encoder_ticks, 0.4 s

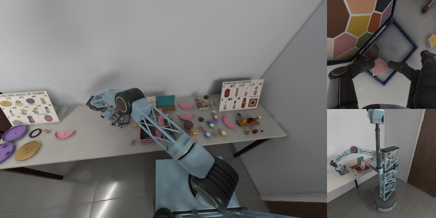R joints -44 74 20 52 143 -72 24, 635 616 823, 10 -32 -94, -72 -67 15, 32, tips 0 -29 158, 30 109 169, 0 26 160, -30 110 168. Torso joints 557. Base. Camera 16 200 1703, 63 -3 -78, -5 -100 0
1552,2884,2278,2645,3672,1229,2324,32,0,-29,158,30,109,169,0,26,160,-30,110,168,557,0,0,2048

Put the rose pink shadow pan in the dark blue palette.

1552,2884,2278,2645,3672,1229,2325,34,0,-30,158,30,109,169,0,27,160,-30,110,168,557,0,0,2048
